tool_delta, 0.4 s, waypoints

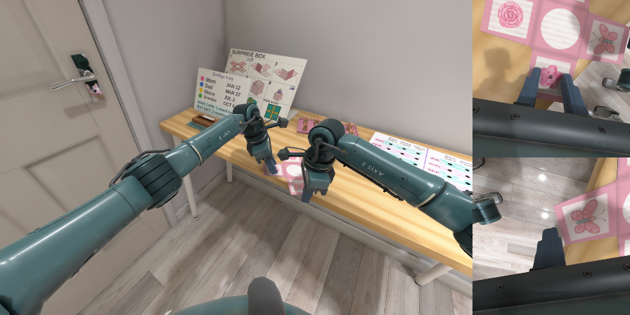R 200 444 355, 0 100 -4, 15 4 99, 0. L 124 437 481, 46 89 -3, -6 0 -100, 31. Base. Camera 453, 0 64 77, 100 0 0

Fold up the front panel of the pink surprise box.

R499511499501504501501 L496500507500499499501 B500500500
